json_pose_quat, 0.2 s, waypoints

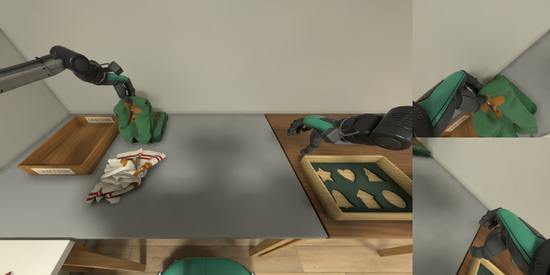R 473 -310 147, 18 3 -98, 97 17 18, 60, tips 15 9 125, 21 84 125, 4 85 125, -12 85 121, -27 83 111. L 663 314 192, 9 -3 -100, -99 14 -10, 2, tips 18 -43 122, 20 -61 126, 4 -59 125, -13 -54 122, -28 -55 109. Base. Head 0 36. Camera 150 0 482, 71 0 -70, 0 -100 0
{"right": {"position": [0.473, -0.310, 0.147], "rotation": [0.059, 0.640, 0.763, 0.069], "gripper": 0.060, "thumb": [0.015, 0.009, 0.125], "index": [0.021, 0.084, 0.125], "middle": [0.004, 0.085, 0.125], "ring": [-0.012, 0.085, 0.121], "little": [-0.027, 0.083, 0.111]}, "left": {"position": [0.663, 0.314, 0.192], "rotation": [0.024, -0.655, 0.754, -0.043], "gripper": 0.002, "thumb": [0.018, -0.043, 0.122], "index": [0.020, -0.061, 0.126], "middle": [0.004, -0.059, 0.125], "ring": [-0.013, -0.054, 0.122], "little": [-0.028, -0.055, 0.109]}, "base": [0.000, 0.000, 0.000], "head": [-0.001, 0.630]}

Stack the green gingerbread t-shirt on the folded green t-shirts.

{"right": {"middle": [0.004, 0.084, 0.125], "little": [-0.027, 0.087, 0.109]}, "left": {"position": [0.680, 0.314, 0.185], "rotation": [0.030, -0.655, 0.754, -0.048], "gripper": 0.000, "thumb": [0.018, -0.061, 0.114], "index": [0.020, -0.045, 0.121], "middle": [0.004, -0.053, 0.122], "ring": [-0.013, -0.054, 0.121]}}
